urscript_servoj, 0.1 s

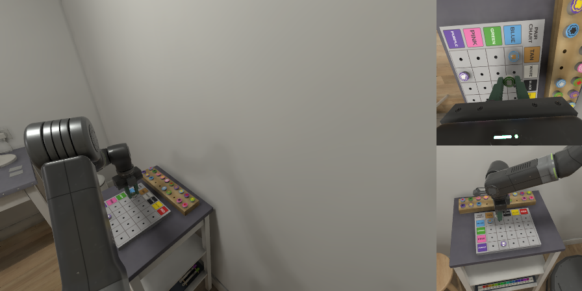R joints 20 51 66 0 64 -20, 604 -265 79, 0 0 -100, 1 -100 0, 25. Torso joints 397. Camera -107 -69 685, 58 -65 -49, -75 -67 0
servoj([0.3434, 0.8840, 1.1502, -0.0042, 1.1090, -0.3503])
rq_move(198)
set_torso([0.397])

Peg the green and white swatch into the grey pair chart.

servoj([0.3020, 0.8745, 1.1987, 0.0000, 1.0723, -0.3107])
rq_move(255)
